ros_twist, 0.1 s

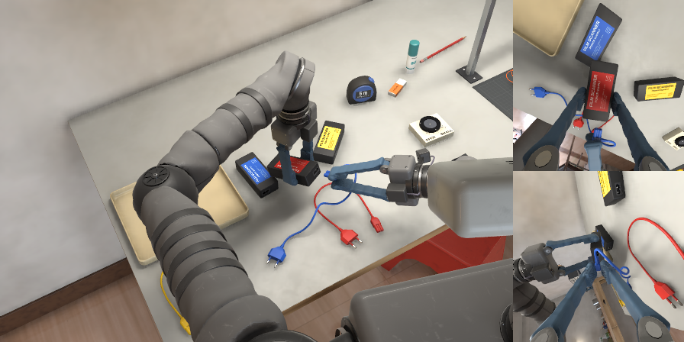R 533 25 108, 50 81 -31, -24 -21 -95, 8. L 597 91 85, -5 -3 -100, 67 -74 -1, 49. Camera -135 261 1010, 63 -7 -78, -19 -98 -7

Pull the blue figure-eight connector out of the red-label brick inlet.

right_twist: {linear: {x: -0.002, y: -0.013, z: 0.000}, angular: {x: 0.09, y: -0.10, z: -0.02}}
right_gripper: {position: 0.000}
left_twist: {linear: {x: 0.019, y: -0.001, z: -0.003}, angular: {x: 0.04, y: -0.09, z: -0.22}}
left_gripper: {position: 0.032}
